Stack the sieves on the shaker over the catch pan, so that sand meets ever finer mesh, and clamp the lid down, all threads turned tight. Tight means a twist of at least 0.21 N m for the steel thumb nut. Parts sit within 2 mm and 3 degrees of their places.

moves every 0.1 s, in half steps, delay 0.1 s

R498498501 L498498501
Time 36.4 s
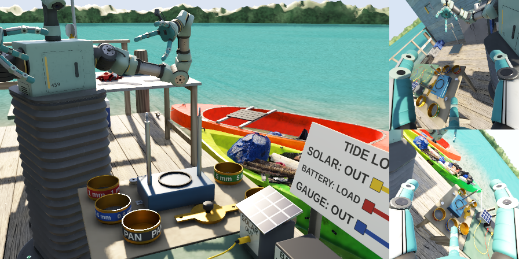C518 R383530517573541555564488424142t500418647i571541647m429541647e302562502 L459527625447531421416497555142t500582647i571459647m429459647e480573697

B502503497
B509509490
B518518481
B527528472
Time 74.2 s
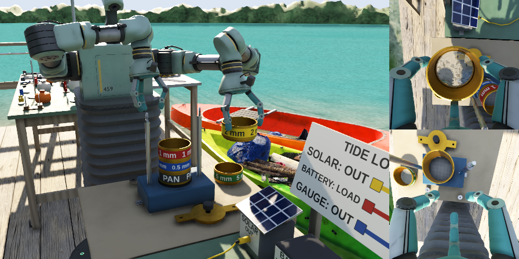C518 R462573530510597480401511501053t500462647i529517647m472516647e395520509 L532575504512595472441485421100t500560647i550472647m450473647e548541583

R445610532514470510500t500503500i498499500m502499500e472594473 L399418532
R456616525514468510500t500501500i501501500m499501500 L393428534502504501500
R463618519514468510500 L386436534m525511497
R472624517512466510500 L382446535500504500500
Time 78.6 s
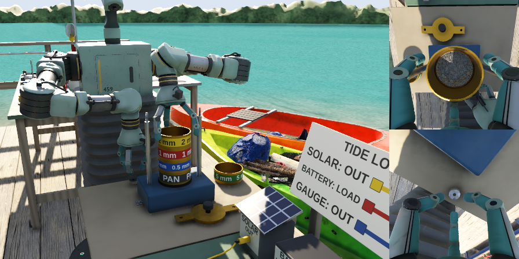C518 R447629539500600500409500458044t500470647i526515646m474515646e388559503 L485590517511595472437485424122t500569647i560466647m440466647e537547569

L499444502
L498408501
L499386502
L513376512498498499500
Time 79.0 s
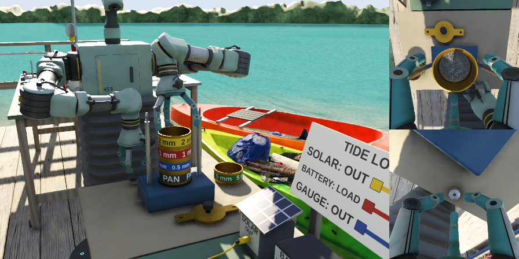C518 R447629539500600500409500458044t500470647i526515646m474515646e388559503 L485580517511595472437485424123t500569646i560466647m440465647e537541569

L532382526496496499500e513428533
L562410545492496498500
L584442561490496497500
L601476570491494495500
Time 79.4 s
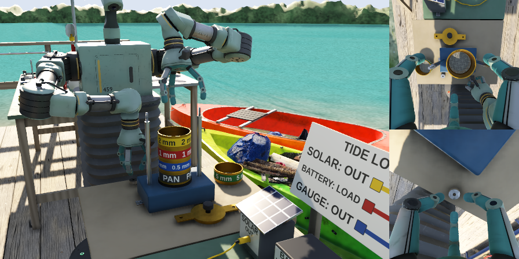C518 R447629539500600500409500458044t500470647i526515646m474515646e388559503 L492561522512595470438483423123t500569646i560466647m440465647e539528575

L606496574491492495500
L604518573493492496500
L600532572493492496500
L593552568495492496500
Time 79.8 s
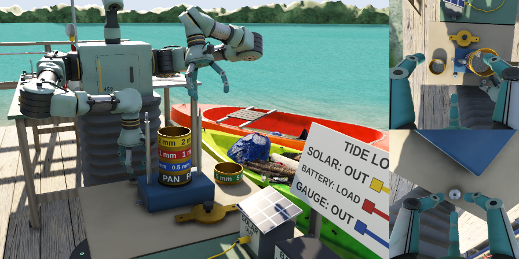C518 R448629539500600500409500458044t500470647i526515646m474515646e388559503 L511561534516592465441480422123t500569646i560466647m440465647e552529593

L584568561495492496500e545566604
L571588551497492497500e534574591
L557602541498492499500
L539614530502492501500
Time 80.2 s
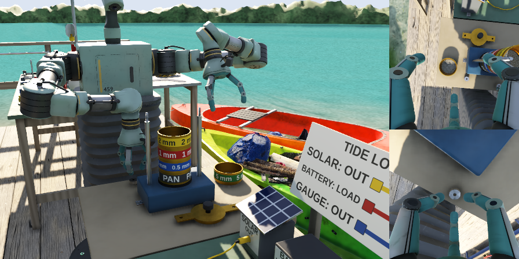C518 R448629539500600500409500458044t500470647i526515646m474515646e388559503 L526574545519591463445479419123t500569646i560466647m440465647e560539613

L527620520504492501500
L513624512504492501500
R498498499 L507626506504494501500
L499624504504494501500
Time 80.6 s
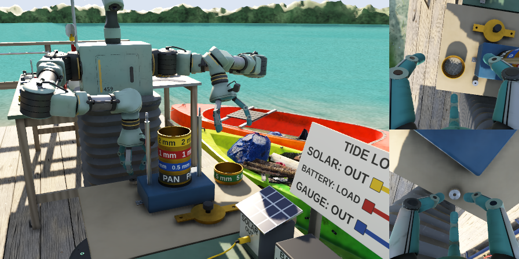C518 R448629539500600500409500458044t500470647i526515646m474515646e388559503 L531596548520592466449480416123t500569646i560466647m440465647e562551622

L498618501504496501500
L498596501
L498572501
L498538501
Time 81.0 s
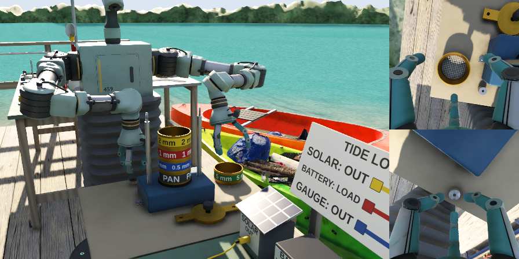C518 R448629539500600500409500458044t500470647i526515646m474515646e388559503 L532616548520593468451481415123t500569646i560466647m440465647e562561623

hold
hold
hold
L497516503505500504500
L498536506509500507500
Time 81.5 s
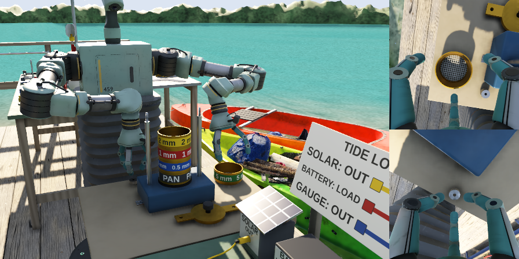C518 R448629539500600500409500458044t500470647i526515646m474515646e388559503 L531620548520593468451481415123t500569646i560466647m440465647e561563623

L498558506510500507500
L499566504509500507500t500495500i497502500m502501499
L499560502507500504500t500488500i490505500m509505499
L499544502i490505500m510505500
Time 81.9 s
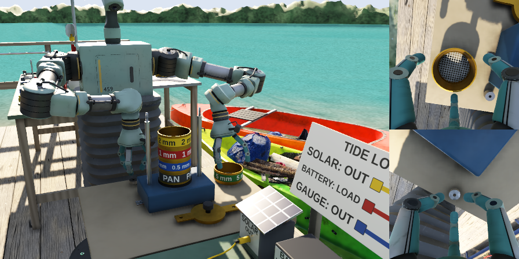C518 R448629539500600500409500458044t500470647i526515646m474515646e388559503 L531628549516595473452484414121t500568646i560466647m440466647e561567623

L498522501502500501500t500492500i491505500m509505500
Lt500507500i496502500
Lt500500501i491505500m509505500
Lt500482500i471516496m528516496
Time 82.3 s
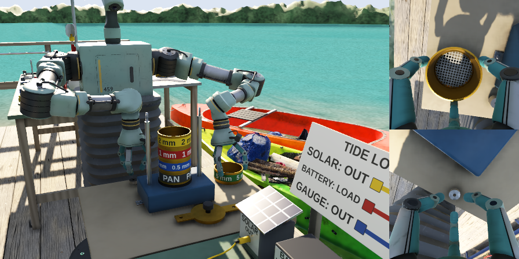C518 R448629539500600500409500458044t500470647i526515646m474515646e388559503 L532634549515596475452485414103t500560647i552470647m449470646e560570623

Lt500464496i455526487m544525487
Lt500464495i455526486m544525486
Lt500470497i461522490m538522490
Lt500476499i467519494m532519494
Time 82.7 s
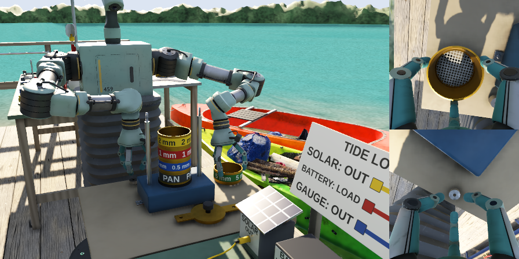C518 R448629539500600500409500458044t500470647i526515646m474515646e388559503 L531635549515596475452485414099t500560647i548471647m452472646e560570622

Lt500482500i473516496m526515496
L498494501t500488501i481512499m519511499
L498472499t500491500i485510499m515509499
L498442499t500492501i486508500m513507500
L496406499i487508500
L494382500t500491501i486508500m514507500
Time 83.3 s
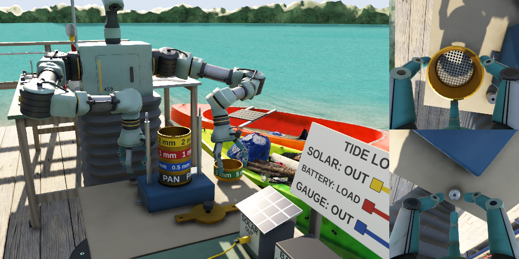C518 R448629539500600500409500458044t500470647i526515646m474515646e388559503 L532629549515596475452485414100t500562647i549472647m451472647e560568622

L490368497500502500500t500488501i483510499m518509499
L489364495500504500500t500485500i479512498m521511498
L487364494t500484500i478513497m522512497
L485366494500504500500t500484500i477513497
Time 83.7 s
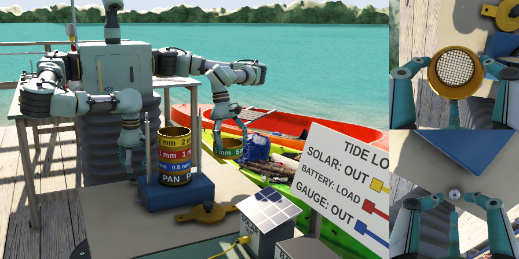C518 R448629539500600500409500458044t500470647i526515646m474515646e388559503 L530607548515596475451485414100t500561647i549472647m452472647e562558621

L484366491502506501500
L480366490502506501500i478513497
L473366486500506500500
L466370482500506500500
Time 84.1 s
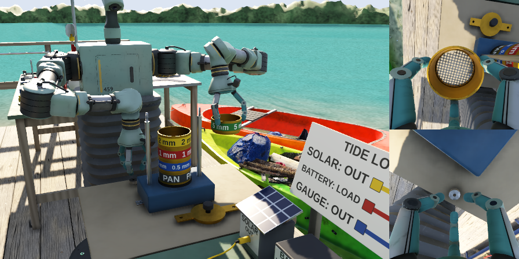C518 R448629539500600500409500458044t500470647i526515646m474515646e388559503 L528584547513596475448485416099t500561647i549472647m452472647e561547615

L456376473500508500500t500486500i479513498m521511498
L443384465500508500500
L430396455500508500500
L417410447500508500500
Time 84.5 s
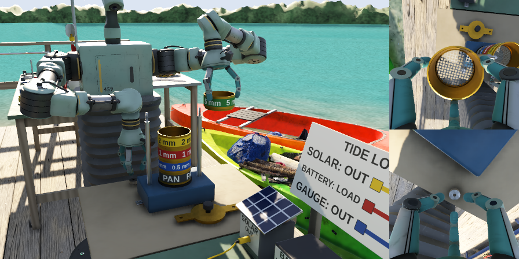C518 R448629539500600500409500458044t500470647i526515646m474515646e388559503 L520563541512596474444485418099t500561647i549472647m452472647e558533606

L405430440500508500500
L396448435500506500500
L391470431500506500500
L391490431500506500500
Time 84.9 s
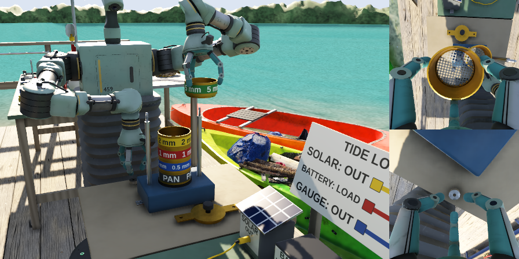C518 R448629539500600500409500458044t500470647i526515646m474515646e388559503 L504551530511596474441485421099t500561647i549472647m452472647e548522590

L402526437e435520407
L415560447498504499500e448546419
L443590465
L469602483
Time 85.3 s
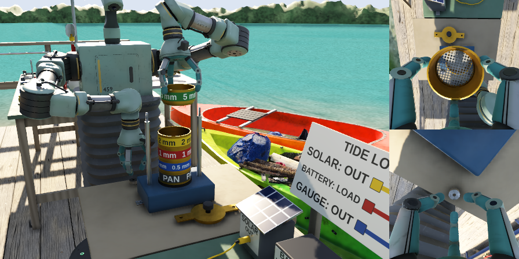C518 R447629539500600500409500458044t500470647i526515646m474515646e389559503 L487557519510596474439486422099t500561647i549472647m452472647e536522573

L488592497499502502500
R499498504 L496572501
L499540504
hold
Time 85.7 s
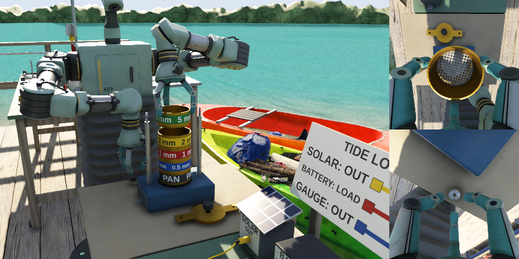C518 R448629539500600500409500458044t500470647i526515646m474515646e388559503 L485573517509596474438485423099t500561647i549472647m452472647e536534569

hold
L498496501
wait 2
L499502502501500498500
L500508500502500499500
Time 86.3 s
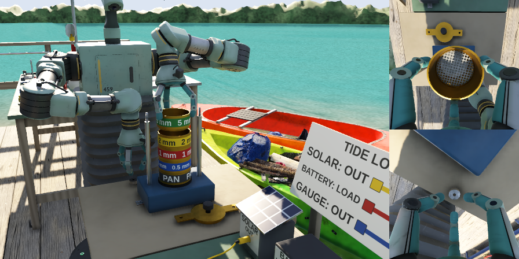C518 R447629539500600500409500458044t500470647i526515646m474515646e388559503 L485574517509596474438485423099t500561647i549472647m452472647e536536569

L499514502
L499516502
L499516502i480513498m520511498
L499514502t500489500i485510499m515508499
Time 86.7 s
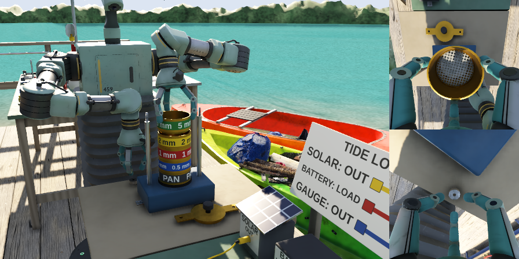C518 R447629539500600500409500458044t500470647i526515646m474515646e388559503 L485577517510596475438486423099t500561647i549472647m452472647e536537569

L498512501t500496500i495503500m505503500
L497508503t500501500i501500500m499500500
Lt500502500i502499500m498499500
Lt500503500i502499500m497498500
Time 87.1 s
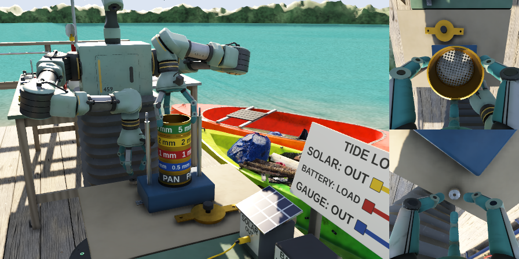C518 R447629539500600500409500458044t500470647i526515646m474515646e388559503 L485579517510596475438486423102t500563647i550471647m451472647e536539569

Lt500504500i503498500m497498500
Lt500508500i509495500m491494500
Lt500505500i508495500
hold
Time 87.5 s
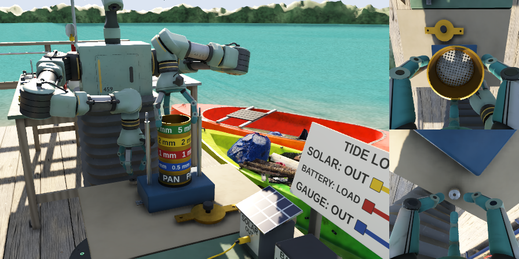C518 R447629539500600500409500458044t500470647i526515646m474515646e388559503 L485580517510596475438486423112t500568647i554469647m446469647e536539569

Lt500499500
hold
Lm499500500
L499494502
L499472502
L499446502t500495500i497502500m502501500
